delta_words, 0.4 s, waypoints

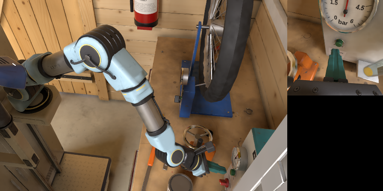R 267 794 365, 79 61 5, 6 0 -100, 0. Camera 1715, 0 74 67, 100 1 0

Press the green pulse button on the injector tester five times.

R right 6 up 7 near 3
